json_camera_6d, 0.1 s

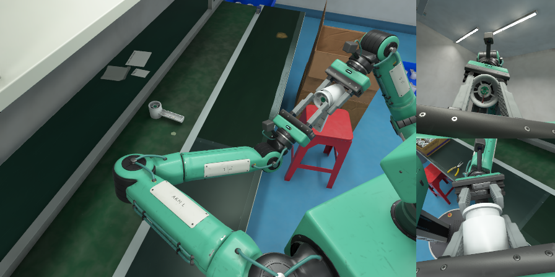R 332 -100 815, -63 74 24, -53 -64 55, 54. L 305 -102 788, 65 -75 -11, 56 58 -60, 40. Camera 878, 2 -67 -75
{"right": {"position": [0.332, -0.100, 0.815], "rotation": [-0.566, -0.217, -0.795, -0.534, -0.638, 0.554], "gripper": 0.054}, "left": {"position": [0.305, -0.102, 0.788], "rotation": [-0.515, -0.328, -0.792, 0.555, 0.576, -0.600], "gripper": 0.040}}

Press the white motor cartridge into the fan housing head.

{"right": {"position": [0.327, -0.096, 0.814], "rotation": [-0.566, -0.216, -0.796, -0.537, -0.637, 0.554], "gripper": 0.044}, "left": {"position": [0.321, -0.110, 0.793], "rotation": [-0.511, -0.338, -0.791, 0.551, 0.577, -0.603], "gripper": 0.040}}
